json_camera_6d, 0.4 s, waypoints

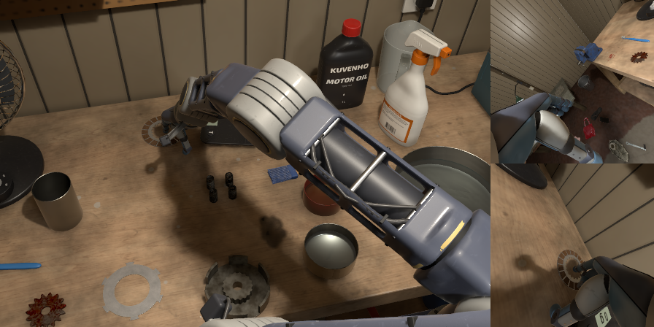R -151 -49 1149, 1 67 74, -60 -59 54, 45, tips 13 5 101, 13 88 104, 5 37 62, -9 34 55. L -105 285 526, 0 66 75, 98 -16 14, 81, tips 13 10 103, 18 -89 104, 3 -89 105, -11 -90 102. Camera 857, 0 -66 -75
{"right": {"position": [-0.151, -0.049, 1.149], "rotation": [-0.802, 0.449, -0.394, -0.598, -0.593, 0.540], "gripper": 0.045, "thumb": [0.013, 0.005, 0.101], "index": [0.013, 0.088, 0.104], "middle": [0.005, 0.037, 0.062], "ring": [-0.009, 0.034, 0.055]}, "left": {"position": [-0.105, 0.285, 0.526], "rotation": [-0.213, -0.734, 0.645, 0.977, -0.161, 0.140], "gripper": 0.081, "thumb": [0.013, 0.010, 0.103], "index": [0.018, -0.089, 0.104], "middle": [0.003, -0.089, 0.105], "ring": [-0.011, -0.090, 0.102]}}

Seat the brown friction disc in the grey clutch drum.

{"right": {"position": [-0.154, -0.065, 1.155], "rotation": [-0.717, 0.519, -0.465, -0.697, -0.539, 0.472], "gripper": 0.029, "thumb": [0.013, 0.016, 0.093], "index": [0.013, 0.070, 0.107], "middle": [0.005, 0.037, 0.061], "ring": [-0.009, 0.034, 0.054]}, "left": {"position": [-0.105, 0.285, 0.526], "rotation": [-0.214, -0.734, 0.644, 0.977, -0.160, 0.141], "gripper": 0.081, "thumb": [0.013, 0.010, 0.103], "index": [0.018, -0.089, 0.104], "middle": [0.003, -0.089, 0.105], "ring": [-0.011, -0.090, 0.102]}}
